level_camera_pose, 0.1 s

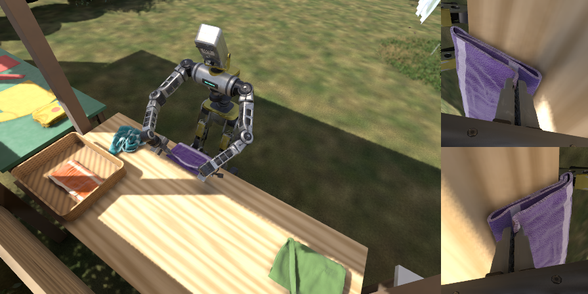R -262 1092 892, 47 87 17, 48 -41 77, 3. L -35 1092 747, -9 86 50, -49 40 -78, 3. Base. Camera 1936, 4 75 66, 100 -6 0
R435773473547587517548459577003 L491773437491586550451540422003 B500500500

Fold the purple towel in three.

R434773472547587517548459577004 L491773436491586550451540423004
